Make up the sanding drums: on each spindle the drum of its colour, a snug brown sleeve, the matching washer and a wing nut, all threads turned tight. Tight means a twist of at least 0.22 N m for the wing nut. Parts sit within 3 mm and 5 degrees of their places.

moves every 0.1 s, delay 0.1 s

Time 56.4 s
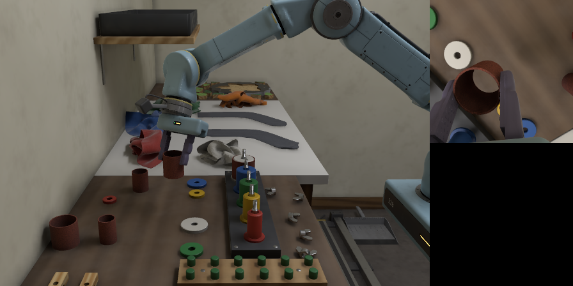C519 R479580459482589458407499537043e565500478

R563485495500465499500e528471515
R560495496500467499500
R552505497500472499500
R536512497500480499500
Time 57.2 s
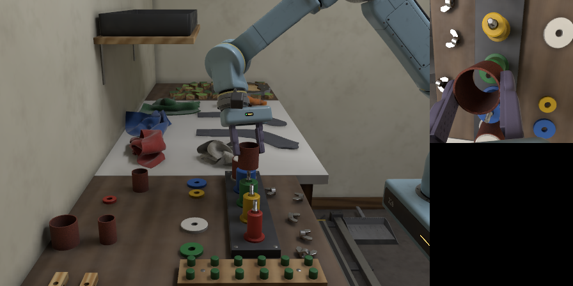C519 R513579457512589456404500473043e576490483

hold
R500503500
R501506500
R501511500
R500516500
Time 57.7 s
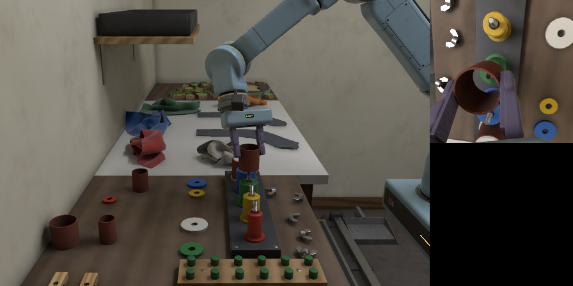C519 R513581457512589456404500473043e575490483

R500518500
R500516500
R500513500
R500512501
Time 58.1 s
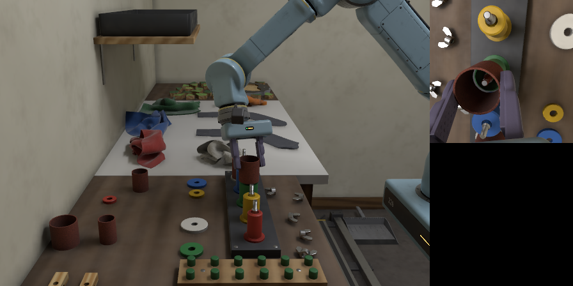C519 R513588457512589456404500473043e572493484

R500512500
R500512500
R500513500
R500513500
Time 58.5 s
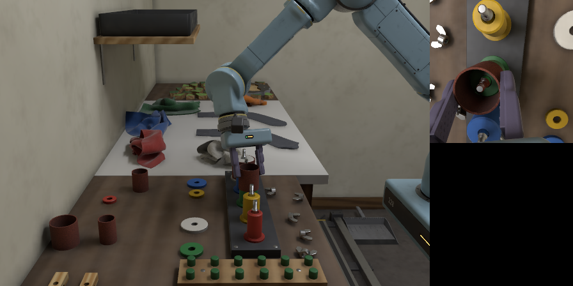C519 R513592457512589456404500473043e570495484

R500513500
R500513500
R500513500
R500513500
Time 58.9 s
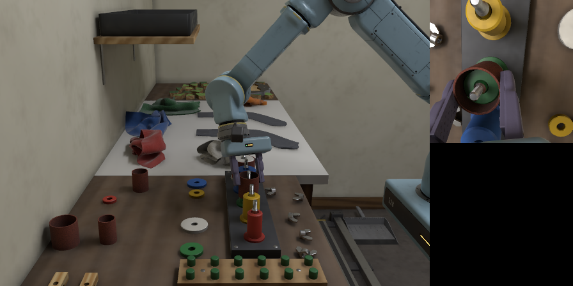C519 R513597457512589456404500473043e568497484

R500510500
R500507500
R500505500
hold
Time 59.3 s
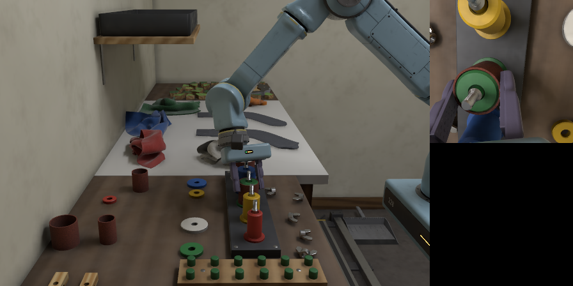C519 R513600457512589456404500473043e567499485

hold
R500500500500500500500
hold
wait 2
R500501500500500500510
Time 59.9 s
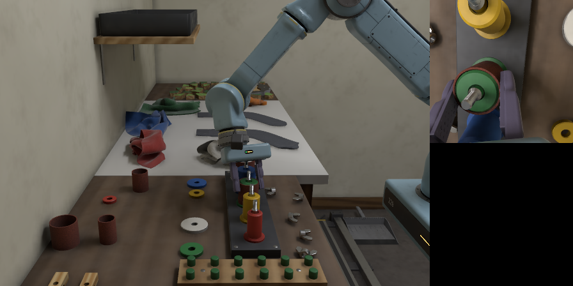C519 R513600457512589456404500473043e567498485

R499503499501500500509
R499504499
hold
R500499501
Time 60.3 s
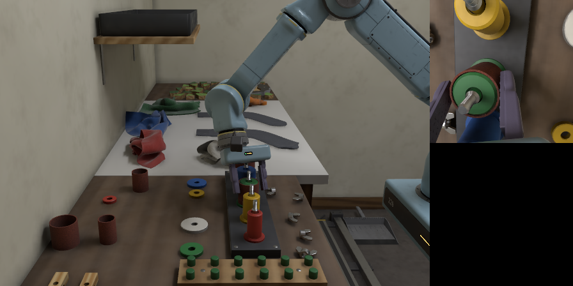C519 R513601457513589456404500473052e567499484

R499496500
R499490500
R499479500
R498469501500501500500
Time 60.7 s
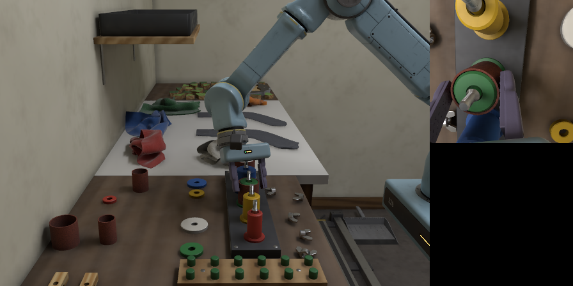C519 R513598457513589456404500473052e569497484

R494464503500503500500
R486467507500509500500
R473478514500518500500
R460490522500527500497
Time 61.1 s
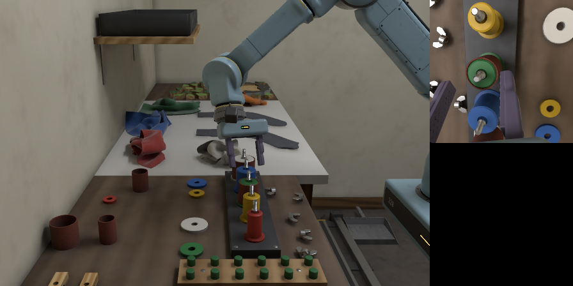C519 R510585459509589456402500480052e573493483

R449501528500533500500
R444507531500537501500
R442512532500538501500
R443514533500538501500
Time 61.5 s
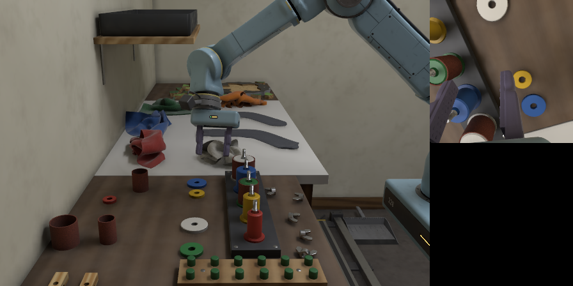C519 R489583470489589456403501526049e567499484

R444515534500538501500
R446516533500536501500
R448518531500535501500
R456517526500530501500
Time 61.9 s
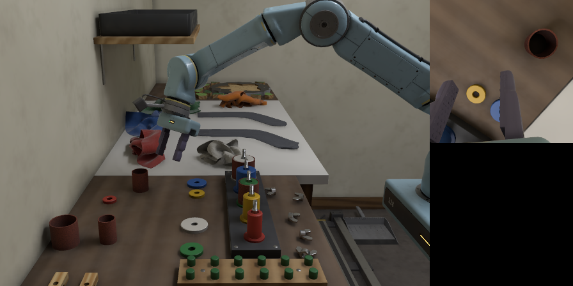C519 R462590486465589471437501578049e553518482

R470513518500520501500
R483509511501512501500
R493504505
R498501501
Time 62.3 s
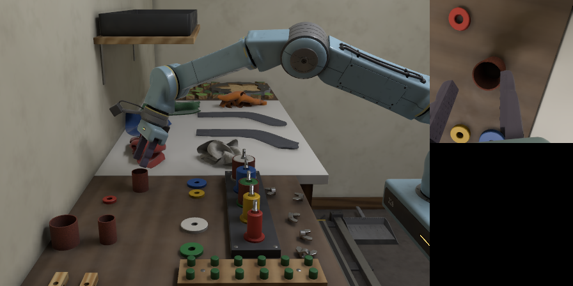C519 R451595493459589481460500591049e548527481

hold
hold
hold
R500503500
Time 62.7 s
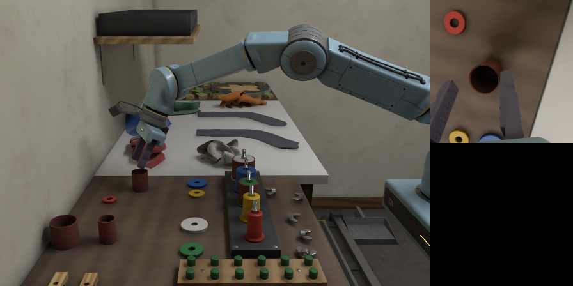C519 R451595493458589482460500592049e548528481

R500507500
R500514499
R500518499
R500518498
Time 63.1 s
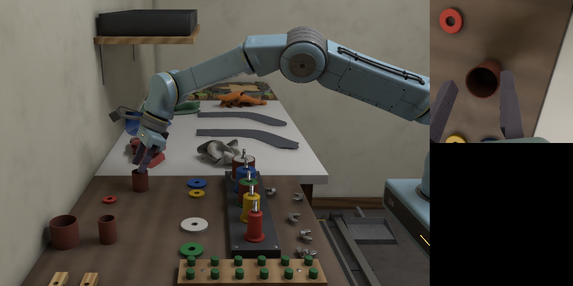C519 R451601492458589482460500592049e547530481

R501515498
R501510497
R501505498
hold
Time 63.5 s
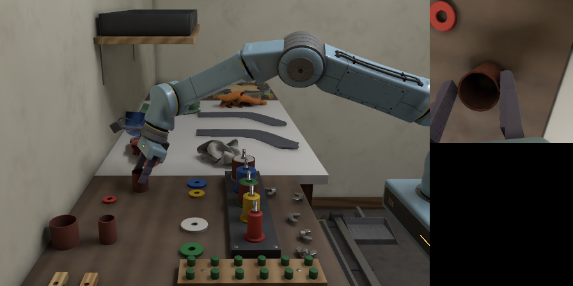C519 R451605492458589482460500592049e546531481

hold
R500500500500500500481
hold
hold
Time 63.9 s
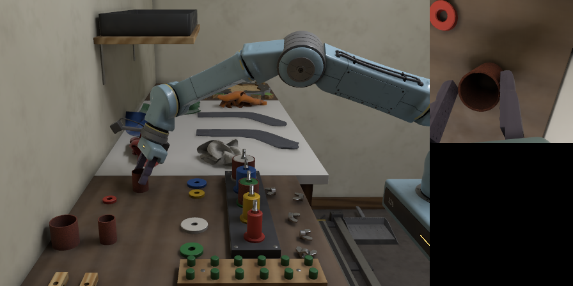C519 R451606492458589482460500592041e546531480

hold
hold
hold
hold
R499500500500500500490
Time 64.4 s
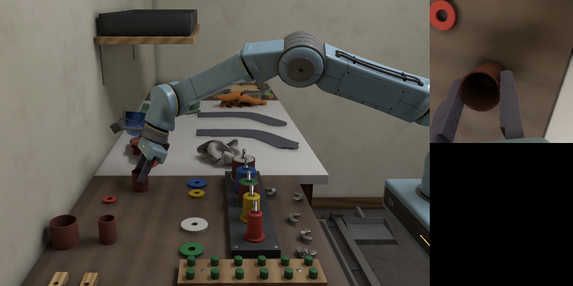C519 R451606492458589482460500592037e546531480

hold
hold
hold
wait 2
R502493498
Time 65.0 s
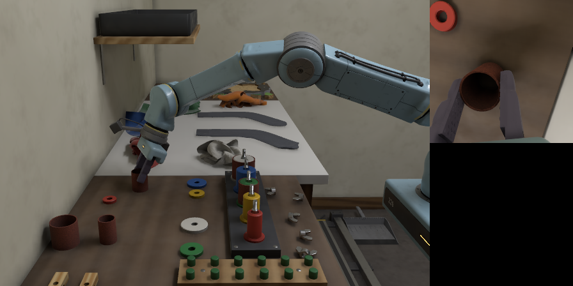C519 R451606492458589482460500592037e546532480

R505483496500498500500
R513471489500491500500
R522464481499485500500
R533462471500478500500
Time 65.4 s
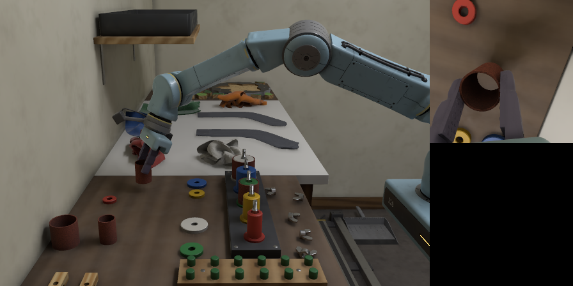C519 R456594487460589477449500586037e551521480

R542467464500473499500
R547472459500469499500
R549478458500467499500
R551482457500466499500
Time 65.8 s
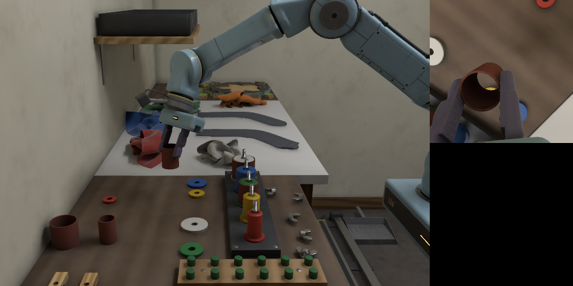C519 R476582470474589463417499556037e563503478

R552485456500466499500
R553488456500465499500
R552492457500465499500e519481498
R550498460500467499500
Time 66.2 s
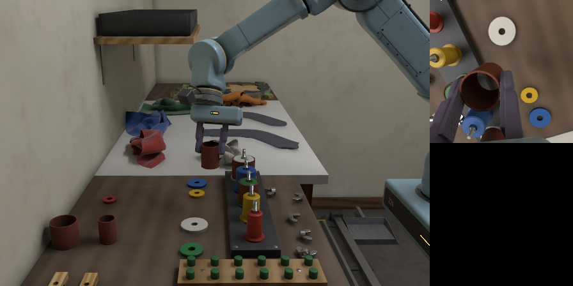C519 R498576452496589455400499508037e573492477

R546503464500470499500
R534507472500477499500
R521507483499486500500
R509505493499494500500
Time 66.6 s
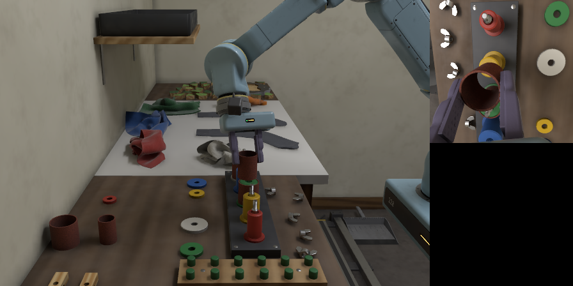C519 R513579440511589456403500475037e576489474

hold
hold
hold
R500502500
R500506500
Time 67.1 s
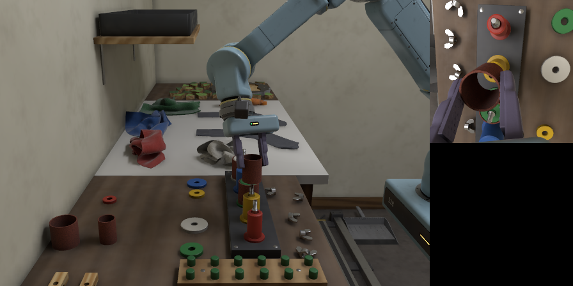C519 R514579439512589456404500473037e576489474

R500512500
R500516501
R501517501
R501515500
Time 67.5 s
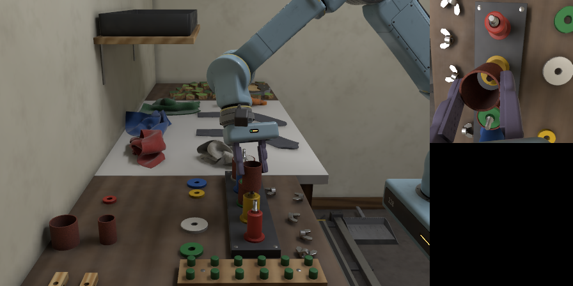C519 R514585440512589456404500473037e574492474

R500513500
R499512500
R500512500
R500513500
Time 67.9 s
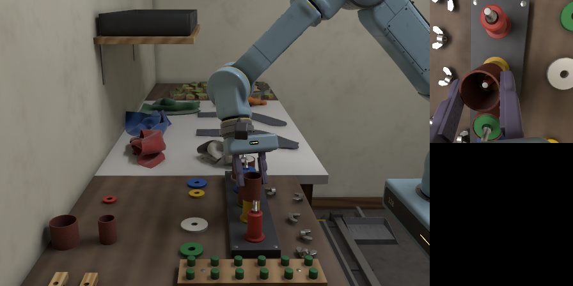C519 R514589440512589456404500473037e572493474

R500513500
R500514500
R500514500
R500514500
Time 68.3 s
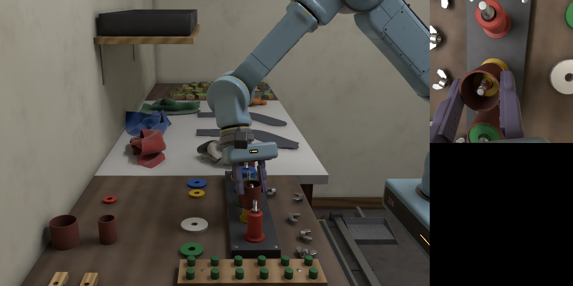C519 R514595440512589456404500474037e569496474

R500513500
R500513500
R500510500
R500507500
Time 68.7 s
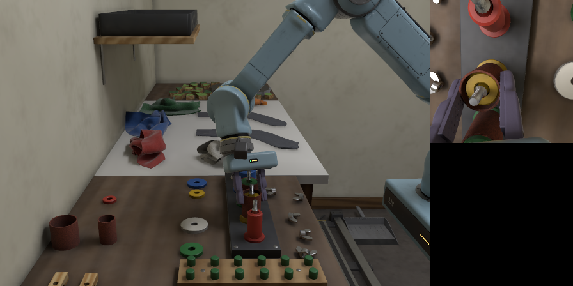C519 R514599440512589456404500474037e567498474

R500505500
hold
hold
R500500500500500500500
hold
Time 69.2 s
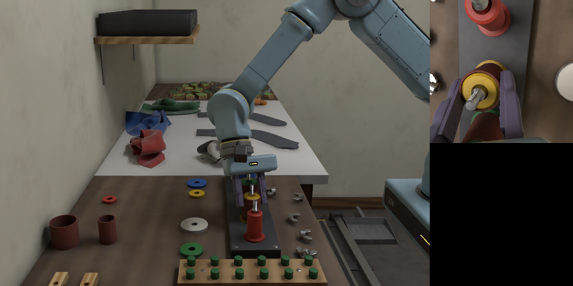C519 R514600440512589455404500474037e567498475

hold
hold
R499501500500500500510
R499502500501500500509
R499503500
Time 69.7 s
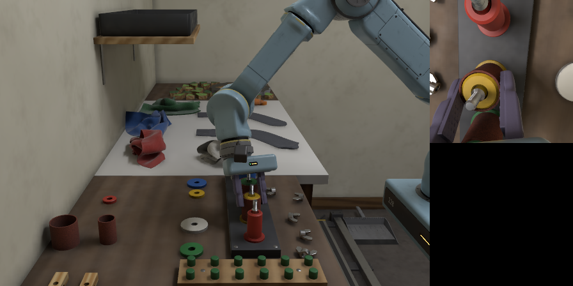C519 R514600440512589456404500473045e567498474

hold
R500499500
R499496500
R499489500
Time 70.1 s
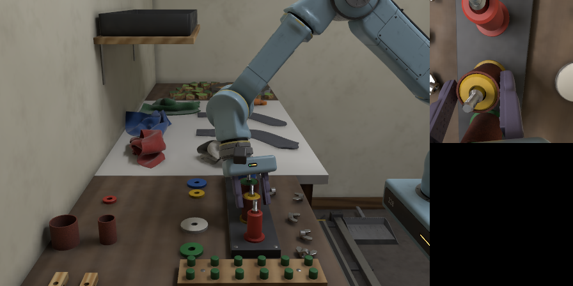C519 R514600440512589456404500474046e567498474

R498477499
R496465499500502500500
R490456498499506500500
R480454497499512500500
